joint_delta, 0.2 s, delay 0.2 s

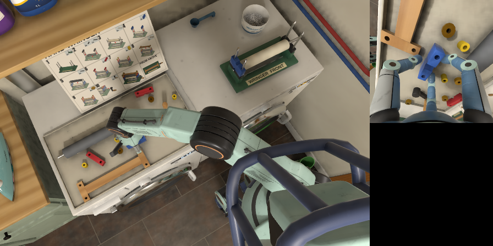R joints -38 44 81 -6 49 46, 447 369 46, 0 0 -100, 100 -6 0, 44, tips 0 -30 147, 26 15 147, -26 15 146. Torso joints 287. Base. Camera 127 325 1125, 25 -15 -96, -51 -86 0

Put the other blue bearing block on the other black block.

R500502502500496500492t500506500i495497500m505497500 B500500500
